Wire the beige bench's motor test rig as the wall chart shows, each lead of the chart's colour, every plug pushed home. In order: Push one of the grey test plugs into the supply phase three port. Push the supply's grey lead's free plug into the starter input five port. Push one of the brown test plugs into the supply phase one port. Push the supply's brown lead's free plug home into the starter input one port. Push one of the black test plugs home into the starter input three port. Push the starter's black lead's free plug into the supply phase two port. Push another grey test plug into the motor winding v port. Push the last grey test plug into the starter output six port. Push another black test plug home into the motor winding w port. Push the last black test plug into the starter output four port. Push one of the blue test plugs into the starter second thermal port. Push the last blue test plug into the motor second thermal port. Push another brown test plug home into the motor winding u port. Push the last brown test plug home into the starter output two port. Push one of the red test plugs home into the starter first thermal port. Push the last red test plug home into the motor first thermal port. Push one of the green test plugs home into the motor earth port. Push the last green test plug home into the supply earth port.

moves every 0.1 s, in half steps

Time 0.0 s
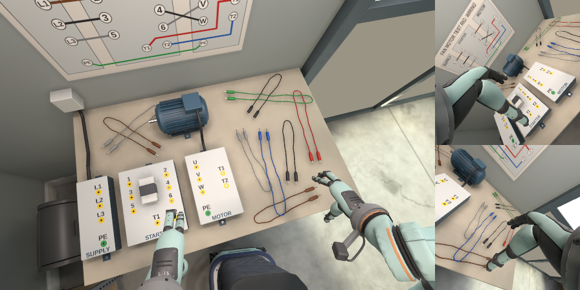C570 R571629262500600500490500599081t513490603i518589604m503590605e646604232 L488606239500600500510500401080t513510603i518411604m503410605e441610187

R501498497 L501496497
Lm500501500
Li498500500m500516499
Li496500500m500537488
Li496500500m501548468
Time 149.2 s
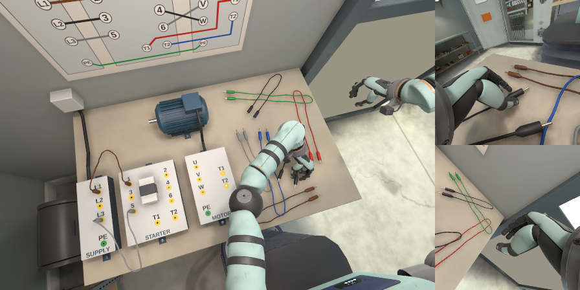C570 R618640340500600500473500596019t513524604i518555605m503555605e683592271 L586693287488586451403500525009t513476605i513446606m505463562e527645258

L498500496502500499500i500506500
Lt499494500i500506500
L498500496500500500500t498498499i500503499
Lt500487495i502512495m500500499
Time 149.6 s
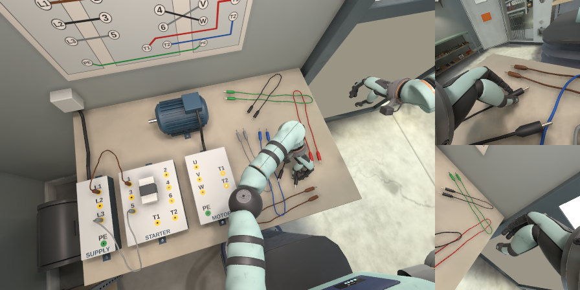C570 R618640340500600500473500596019t513524604i518555605m503555605e683592271 L586693287488587452403500525003t514472606i513450606m505463562e527645258

Lt501477490i504521490m500500497
Lt503469485i506527485
Lt502471486m500500497
Lt502471486m500500497
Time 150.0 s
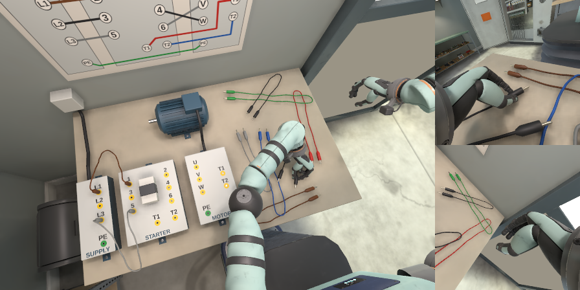C570 R617640340500600500473500596019t513524604i518555605m503555605e683592272 L586693287487587452403500525000t514471604i513452605m506463559e527645258

hold
Lm500500497
hold
hold
Lm500500498
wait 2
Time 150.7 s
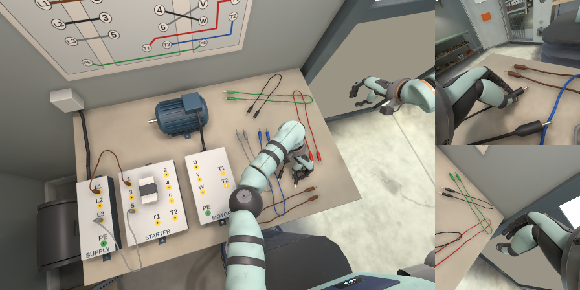C570 R618640340500600500473500596019t513524604i518555605m503555605e683592271 L586693287487587452403500525001t514471604i513452605m506463555e527645258

L498486496m500500498
L498472494
L498462496t501478491i504520491m500499498
L498454496502500499500t500486495i502513495
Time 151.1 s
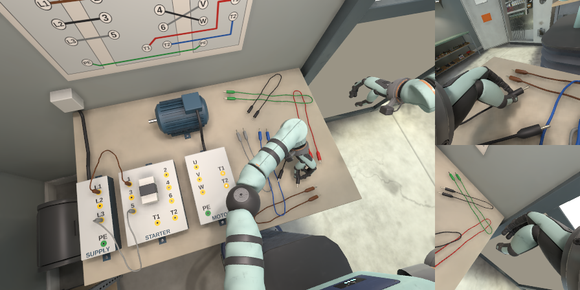C570 R618640340500600500473500596019t513524604i518555605m503555605e683592271 L586687287488587452403500525001t514471604i513452605m506462553e525644259

L496444495510500498500t500487495i502512495
L494432496519498494500
L494418496527498491500t501485495i503515494
L491408495533498491500t501482494i503517493
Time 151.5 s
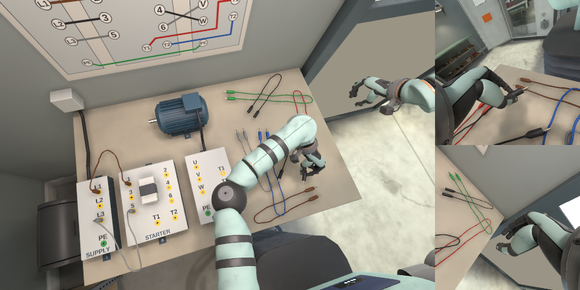C570 R618640340500600500473500596019t513524604i518555605m503555605e683592271 L585672287492594468403500524002t514471604i514451605m506462552e515638260

L491402495537496491500t502480492i504520491
L494398496539496490500t502477490i504523489
L493400494541496490500t502475488i505525487
L491402495541496490500t503472486i506527485
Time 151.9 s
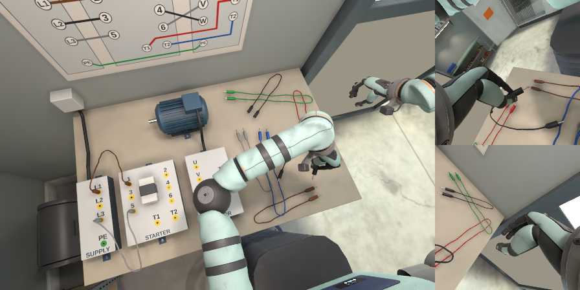C570 R618640340500600500473500596019t513524604i518555605m503555605e683592271 L584650287500600499402500521001t514470604i513451605m506462552e503629260

L491404495541498490500
L491404495544498491500
L488406498544496491500t503473487
L487406499544496491500
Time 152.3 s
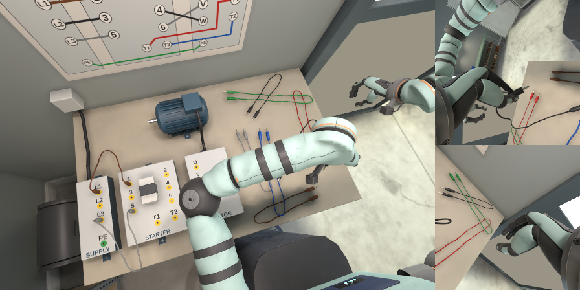C570 R618640340500600500473500596019t513524604i518555605m503555605e683592271 L582629288506595532402500518001t514470604i513451605m506462552e496619259

L485406500545496493500
L480410504543496493500
L475412508543496493500
L469414513545498493500
